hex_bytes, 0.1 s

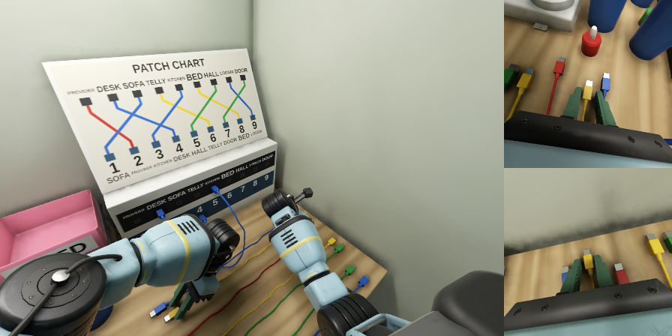R 181 580 534, 52 74 42, 62 1 -78, 25. L -184 580 244, -52 74 -43, -62 1 78, 25. Base. Head -22 34. Camera 603, 0 56 83, 100 0 0

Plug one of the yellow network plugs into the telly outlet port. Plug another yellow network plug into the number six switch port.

8027FF805800800800C5E7FF7FC8068057FC7F5C5E800800800800800
